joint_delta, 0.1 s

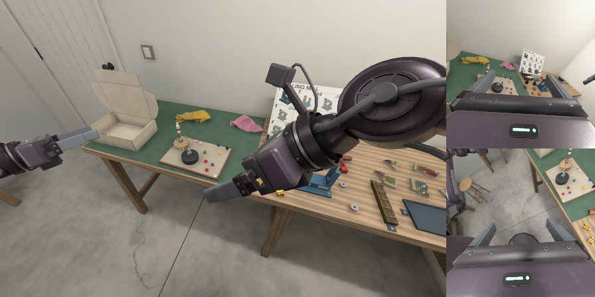R joints 123 60 -72 142 -60 28 -30, 317 -25 1210, 24 62 -74, 78 -59 -24, 110. L joints -8 48 43 114 -64 25 -99, 490 328 1175, 69 -72 -7, -65 -66 37, 110. Torso joints 727. Base. Camera 134 -2 1444, 73 -2 -68, -3 -100 0

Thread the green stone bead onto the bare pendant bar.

R501500501500500501501500 L500500501500499501500500 B542505533
